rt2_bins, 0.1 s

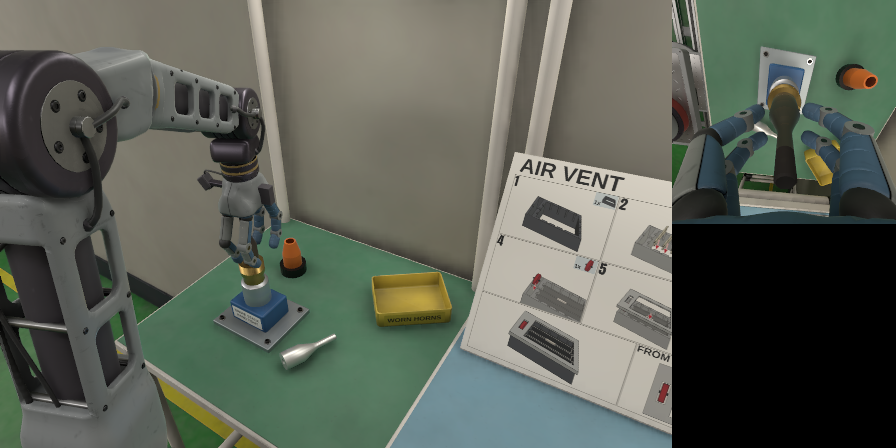R 712 164 178, 0 -1 -100, 98 18 0, 41, tips 18 -29 146, 18 28 147, -18 28 147, -18 -29 147. Camera 241 -374 684, 66 50 -55, 57 -82 -6

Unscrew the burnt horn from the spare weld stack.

0 125 129 128 129 129 82 171 128 128 128 128 128 128 128 128 128 128 128 128
